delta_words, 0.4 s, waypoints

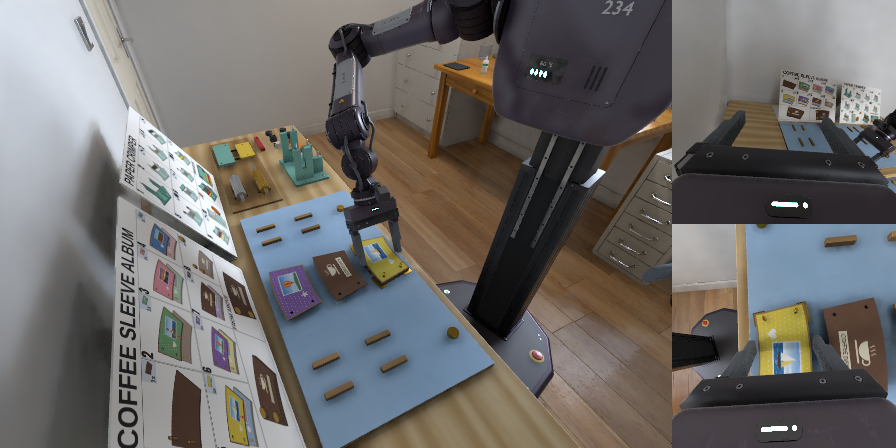R 84 533 527, 21 87 -45, -90 0 -43, 81. L 365 301 188, -98 7 -16, -17 -14 98, 110. Base. Camera 571, -2 64 77, 100 3 0

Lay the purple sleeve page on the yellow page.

R up 2 tipaway 0 open 13 L right 0 tipaway 0 B500500500
